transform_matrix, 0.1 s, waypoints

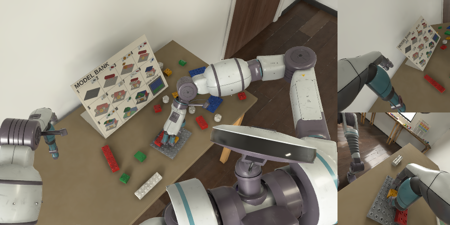R 531 107 36, 0 0 -100, -63 77 0, 25, tips 22 36 153, 30 82 154, 6 82 154. L 497 552 332, 0 1 -100, -100 0 0, 119, tips 22 14 152, 30 -130 154, 6 -130 154. Base. Camera -93 308 1240, 53 -15 -84, -28 -96 0
right matrix: -0.773 -0.634 0.000 0.531 -0.634 0.773 0.000 0.107 0.000 0.000 -1.000 0.036; gripper: 0.025; thumb: 0.022 0.036 0.153; index: 0.030 0.082 0.154; middle: 0.006 0.082 0.154
left matrix: -0.001 -1.000 0.001 0.497 -1.000 0.001 0.005 0.552 -0.005 -0.001 -1.000 0.332; gripper: 0.119; thumb: 0.022 0.014 0.152; index: 0.030 -0.130 0.154; middle: 0.006 -0.130 0.154
base: 0.000 0.000 0.000

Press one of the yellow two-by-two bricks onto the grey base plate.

right matrix: -0.770 -0.638 0.001 0.531 -0.638 0.770 0.002 0.107 -0.002 0.001 -1.000 0.024; gripper: 0.011; thumb: 0.025 0.062 0.144; index: 0.030 0.064 0.149; middle: 0.007 0.073 0.151
left matrix: 0.000 -1.000 0.000 0.498 -1.000 0.000 0.000 0.552 0.000 0.000 -1.000 0.332
